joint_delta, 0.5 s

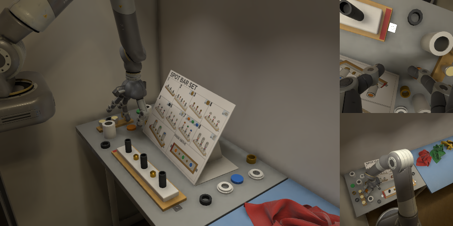R joints 11 44 29 120 -51 36 -68, 472 109 94, -8 -2 -100, -32 95 1, 48, tips 0 -37 176, 30 124 157, 0 34 178, -30 125 157. Torso joints 869. Camera 76 -922 664, 43 78 -45, 87 -49 -2

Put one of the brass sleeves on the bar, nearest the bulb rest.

R404577570409378541257501t500500500i500500500m500500500r500500500
